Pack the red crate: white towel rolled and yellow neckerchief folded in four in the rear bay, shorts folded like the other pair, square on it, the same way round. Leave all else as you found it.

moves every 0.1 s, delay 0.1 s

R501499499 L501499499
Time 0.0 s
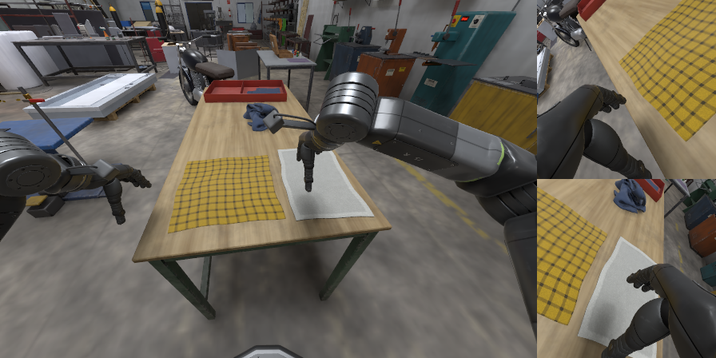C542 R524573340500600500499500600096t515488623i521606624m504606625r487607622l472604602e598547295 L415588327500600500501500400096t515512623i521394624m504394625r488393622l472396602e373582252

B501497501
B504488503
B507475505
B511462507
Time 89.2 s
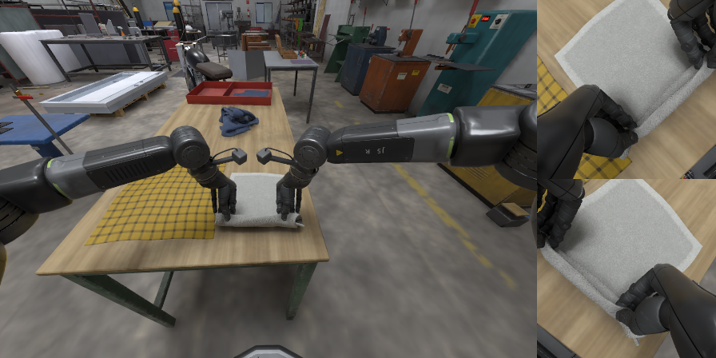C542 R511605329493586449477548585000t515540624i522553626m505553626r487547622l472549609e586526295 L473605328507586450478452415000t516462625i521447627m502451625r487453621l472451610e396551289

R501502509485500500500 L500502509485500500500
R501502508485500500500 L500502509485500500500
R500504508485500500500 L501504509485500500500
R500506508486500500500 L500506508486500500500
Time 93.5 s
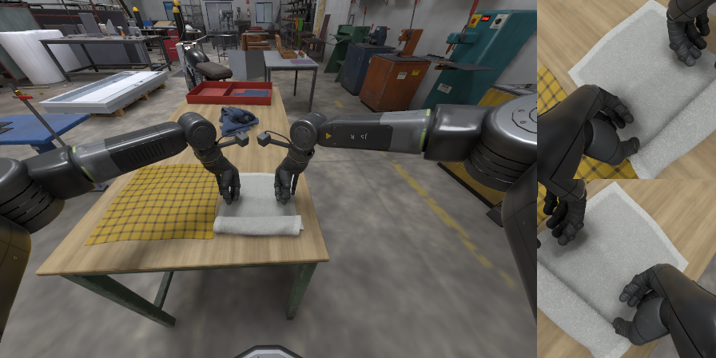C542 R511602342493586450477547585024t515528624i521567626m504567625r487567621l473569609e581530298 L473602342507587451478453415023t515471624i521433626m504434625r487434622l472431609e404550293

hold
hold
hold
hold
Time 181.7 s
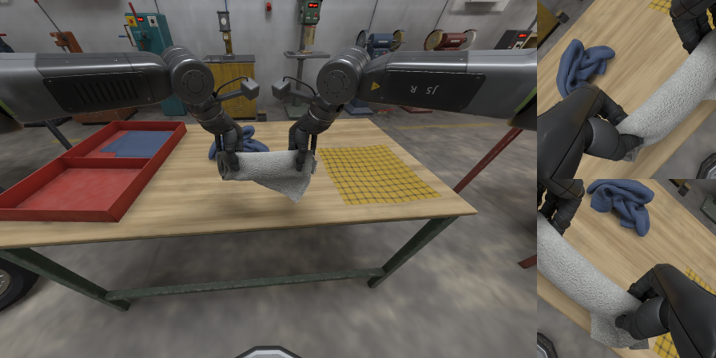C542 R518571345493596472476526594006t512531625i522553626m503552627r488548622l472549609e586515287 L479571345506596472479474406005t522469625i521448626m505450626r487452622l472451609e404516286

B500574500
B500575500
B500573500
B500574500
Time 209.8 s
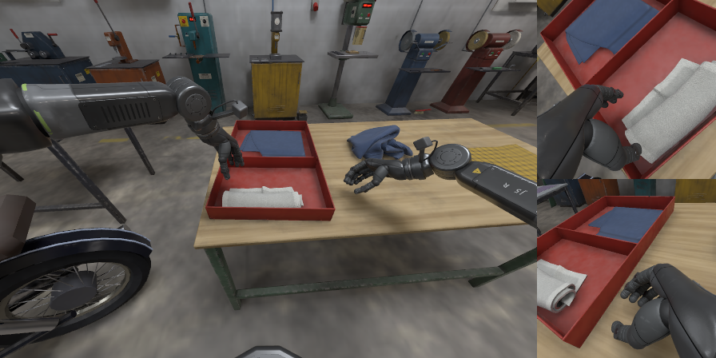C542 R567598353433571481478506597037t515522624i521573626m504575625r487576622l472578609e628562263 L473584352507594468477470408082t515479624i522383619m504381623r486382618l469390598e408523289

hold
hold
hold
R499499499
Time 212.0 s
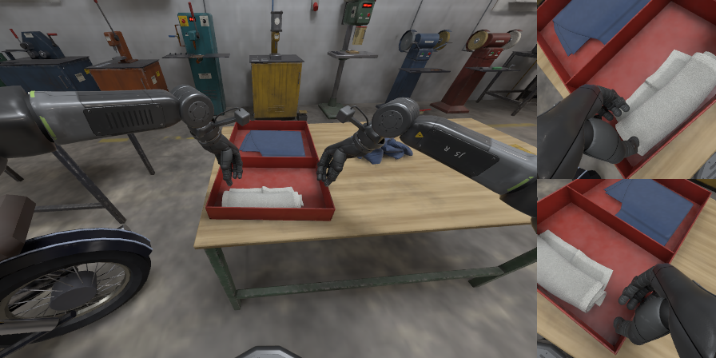C542 R540588348470589466478528593017t515530624i521561625m504562625r487558622l472560609e613551284 L474588348506592461477464410043t515469624i521412625m504411625r488411621l473410609e408525290

R471504495496498492500t500504500i500495500m500496500r500495500l501494500 L500506493498500500500t500505500i500505500m500505500r500505500l500501499
R471503496497498492500t500504500i500495500m500496500r500496500 L500505494498500500500t500504500i500505500m500505500r500505500l499499499
R471504495497498492500t500504500i500495500m500496500 L500505494498500500500t500504500i500505500m500505500r500505500l499497498
R470505495497497493500t500504500i500495500m500496500 L500505494498500500500t500504500i500505500m500505500r500505500l499497498
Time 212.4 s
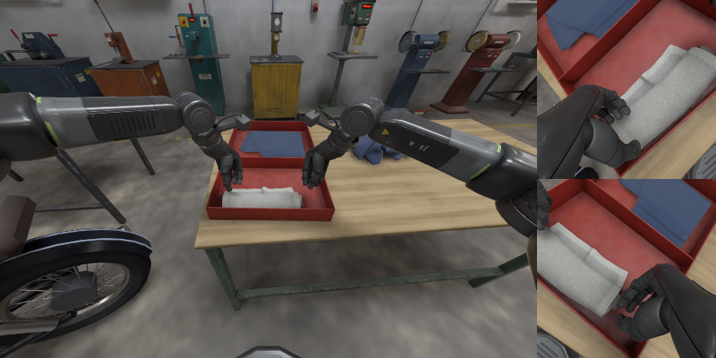C542 R530590347480590461478534591008t515534624i521556625m504557625r487553622l472554610e603548292 L474591346506591459477461411043t515474624i521418625m504416625r488416621l474417611e408526290

R472504495497497493500t500504500m500496500 L500505494498500500500t500503500i500505500m500505500r500505500l499496498
R480506496498498495500t500504500m500496500 L500507495t500503500i500505500m500505500r500505500l499492498
R488508496t500505500 L500508495i500505500m500505500r500505500
R493510496499500500500t500501499m501500500 L500509496t500502500i500505500m500505500r500505500
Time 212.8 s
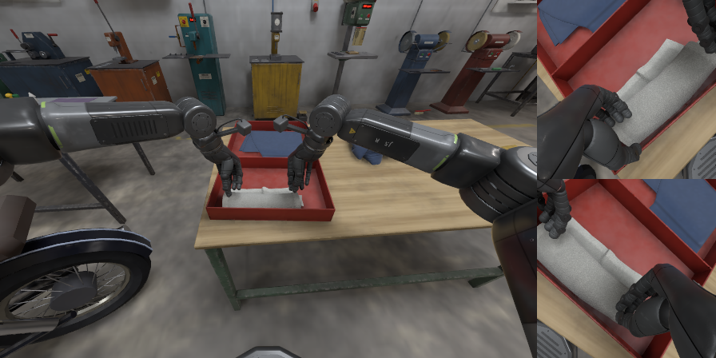C542 R518593345491590457478541589000t515539624i521551626m504552625r487551622l473553610e593547298 L474594344506590456477459412040t515479624i521425625m504423625r488423621l473416611e408527290

R494510496499500500500t501511496i499493497m501497499 L501508496499500500500i500505500m500505500r500505500
R494510496t503525489i499485494m501493497 L501509497t500501500i500505500m500505500r500505500
R493510497t504529486i498483492m500492496 L501509497t500501500i500505500m500505500r500505500
R493510496500500499500t503519492i497488495m500495498 L500509496i500505500m500505500r500505500
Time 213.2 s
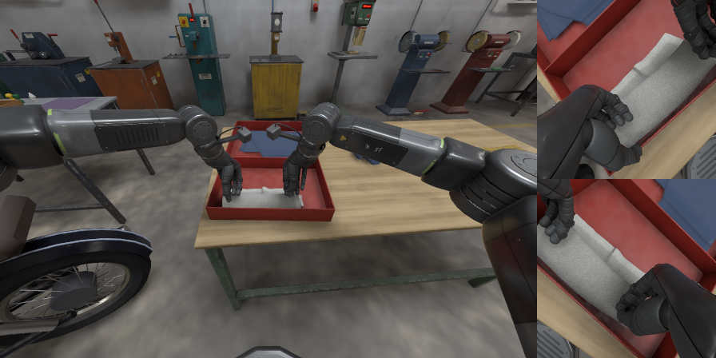C542 R516596344492589455479542588000t515542624i521550625m505550625r487551622l473553610e591549299 L474597343506589455477458412036t515481624i521431625m504429625r488429621l472410609e407529291

R494509496t501505498i496497498m500498499 L500508496i500505500m500505500r500505500e500502502
R496509497t501497501i498500500m501500500 L500509497499500500500i500505500m500505500r500505500e502502502
R499510499t501497501i500499500m499500500e499503501 L501509499i500505500m500505500r500505500
R500510500t501498500m499500500 L500509500500500500500i500505500m500505500r500505500
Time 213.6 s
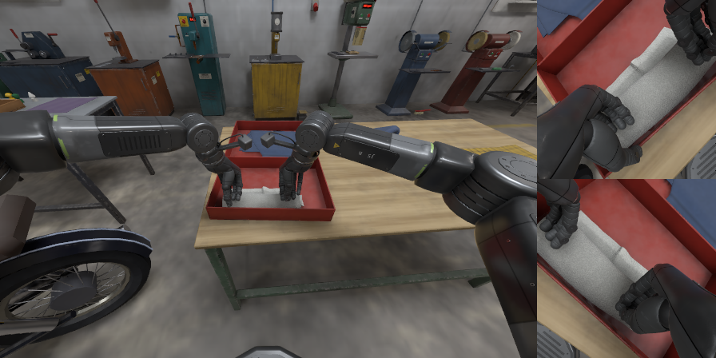C542 R513601343493589455479542588000t513546622i522551626m504550625r487551622l473553610e589550300 L475601341506589455477458412031t515482624i521437625m504436625r488436621l472410609e407530291

R501509499 L500508499i500505500m500505500r500505500
R500506499t501506497i499492497m501498499r500496500l500496500 L500505498i500506500m500505500r500505500
R500502499t504521490i498484493m501494497 L500504498i500506500m500505500r500505500
Rt506534480i497477488m501490494 Li500506500m500505500r500505500
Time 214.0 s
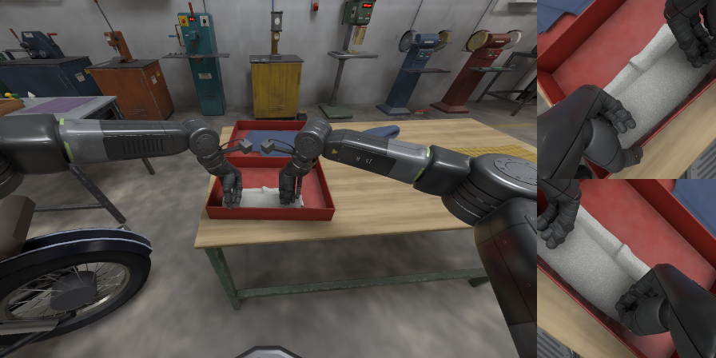C542 R513605343493589455479542588000t513544622i522550626m503550625r487550622l473552610e589551300 L475604342506589455477457413025t515483624i521444626m504443625r488443622l472410609e407531292

Rt508534479i499476487m502489494 Li500506499m500505500r500505500
Li500506499m500505500r500505500
Rt509532480 Lm500505500r500505500
Rm497485491 Lt500494500m500501499r500504500
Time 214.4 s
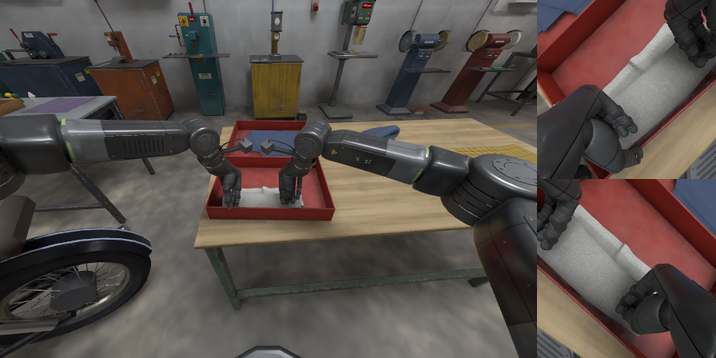C542 R513605343493589455479542588000t513549621i521547624m508553627r487547622l473549610e589551300 L475604342506589455477457413019t515484624i521452625m504449626r488449622l472410609e408531292

R501498500m496485491 Lt501479497i499507497m500504498
Lt503464491i498514493m501507496l500501500
Lt504454482i497518489m501511494l500502501
Lm501509495l500502501
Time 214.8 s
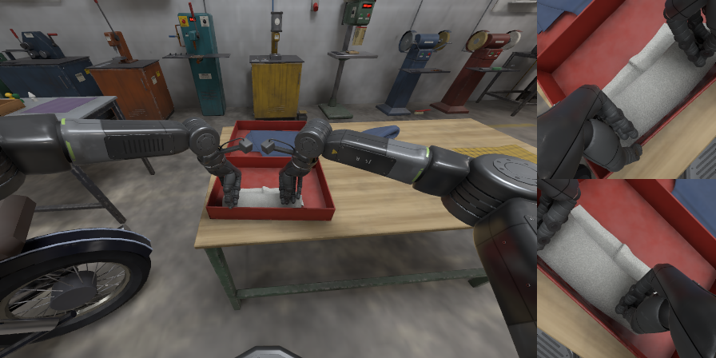C542 R513605343493589455479542588000t512550621i521546624m505553627r487547622l473549610e589551300 L475604342506589454477457413004t516477624i520462621m505455623r488453622l472410609e408531292

Lt504461483i499509494m500506498l500502501
Lt505461483l501501500
R500499502 L499506504t505461482m500501500
R501499507 L499507508t505460481
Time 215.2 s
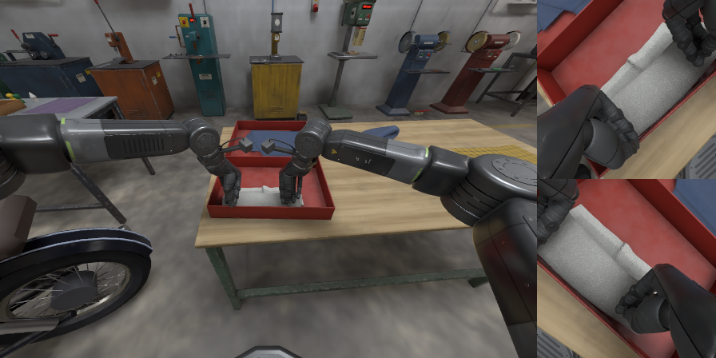C542 R513605343493589455479542588000t512550621i521546624m506553627r487547622l473549610e589552301 L475603342506589454477457413000t515472623i520464620m505463619r488453622l472413610e408531293

R501499511 L499507512502500500500t505460481l500501500
R500500513501500500500 L499507513m500501499
R499500512 L499508513
R500500512 L499508513l500501500
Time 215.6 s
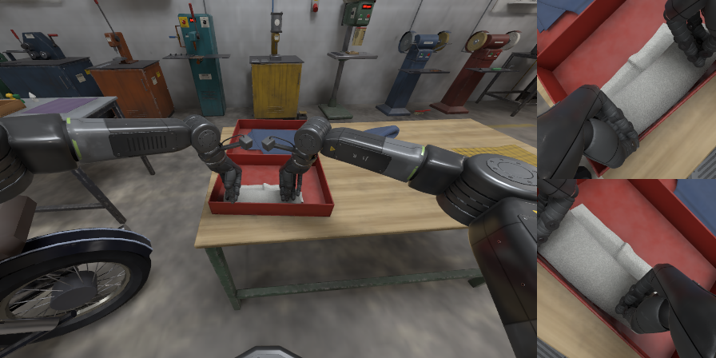C542 R513605347493589456479542588000t512550621i521546624m506553627r487547622l473549610e587552301 L475603346507589455477458412000t515470623i520463620m505463620r488453622l473414610e409532294

R501499512501500500500 L499508513502500500500
R500500513 L499508513
R500500513 L499509513
R500500512501500500500 L499509513502501501500
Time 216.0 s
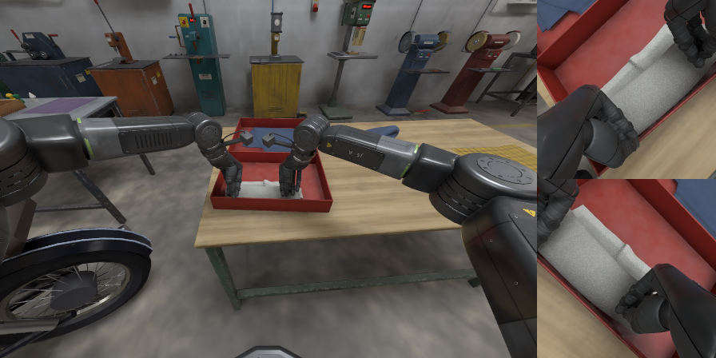C542 R514605351493590457479541589000t512550621i521546624m506553627r487547622l473549610e585552302 L475603350507589456477458412000t515470623i520463620m505463620r488453622l473415610e411534295

R500500512 L499509513
R500500512501500500500 L499509513502500501500l500501500
R500500510 L498509510e504503502
L498509506e502502501
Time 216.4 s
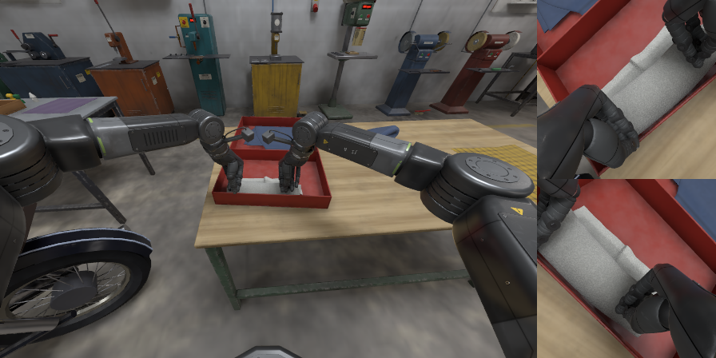C542 R514605357493590458479540589000t512550621i521546624m506553627r487547622l473549610e582553303 L475603356506590457477459412000t515470623i520463620m505463620r488453622l473415610e414535297

Le501502501
hold
hold
hold
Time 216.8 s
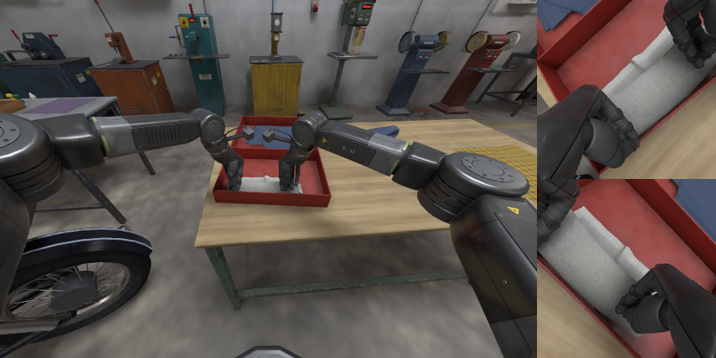C542 R514605358493590458479540589000t512550621i521546624m506553627r487547622l473549610e581553304 L475603357507590457477460412000t516470623i520463620m505463620r488453622l473416610e415535298

hold
R500500502
R500501502
hold
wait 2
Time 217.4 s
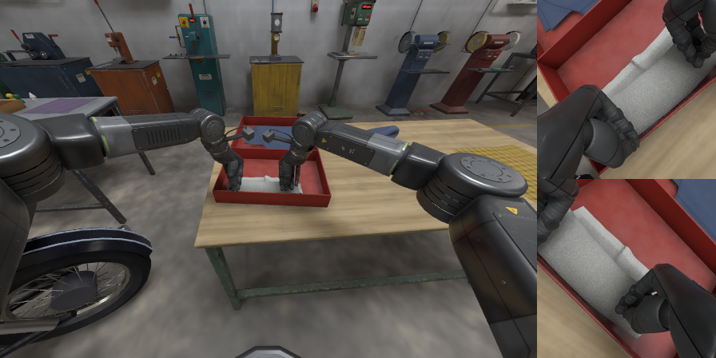C542 R514606359493590458479540589000t512550621i521546624m506553627r487547622l473549610e581553304 L475603357507590457477460411000t516470623i520463620m505463620r488453622l473416610e415535298

R499499500 L498508500
R499499499 L498506498
R500499496 L498506495
R500499492 L498506491
R500499490 L498506488
R500498489 L499507486t505465483
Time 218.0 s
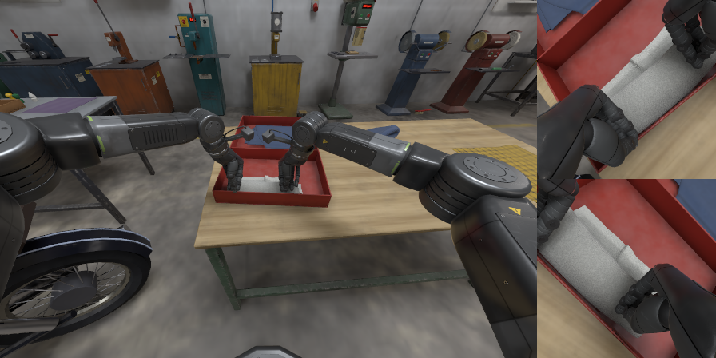C542 R513606357493590458479540589000t512550621i521546624m506553627r487547622l473549610e582553303 L475603355507590458477460411000t515467622i520460622m505462620r488453622l473416610e414534296

R500498489 L499508483t504470487i498513493m500502499
R500498488 L499508482t504475490i499510494m500501500
R500499489 L499508482t503481493i499508496m500500501l500499500
R500499489 L499508483t502486495i499506497m500499501
